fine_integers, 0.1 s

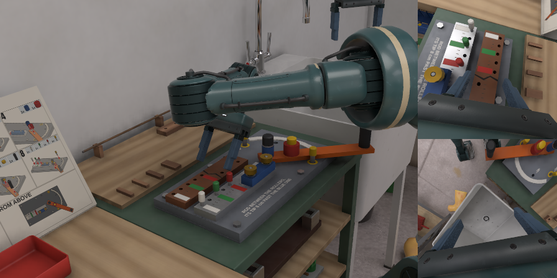R 480 2 265, 0 0 -100, 0 100 0, 110. L 309 448 48, -35 46 -82, 80 60 0, 69. Base. Camera -681 700 581, 88 -21 -42, -26 -97 -5
48037,158,26495,1,31407,11,11000,30873,44770,4768,-11437,-23019,-3646,6913,0,0,0

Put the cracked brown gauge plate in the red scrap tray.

48053,145,26448,4,31414,11,11000,30807,44899,2426,-11176,-22527,-3957,6913,4,4,0
